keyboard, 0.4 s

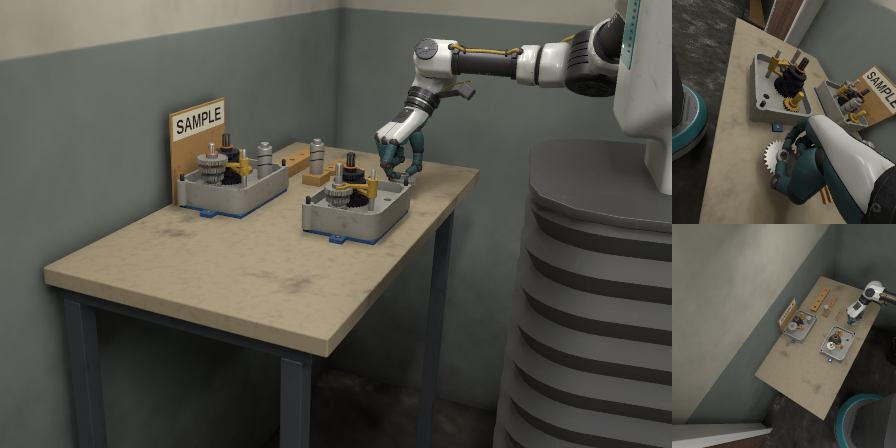R 144 426 1361, 6 99 -8, -80 0 -60, 8, tips 19 31 107, 19 62 109, 6 45 63, -10 42 56, -22 41 51. Base. Camera 1261, 1 36 93, 100 -4 0

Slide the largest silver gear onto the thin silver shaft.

> a38 r56 s44 e7 j4 x8 thumb 0 1 -1 index 0 -3 -1
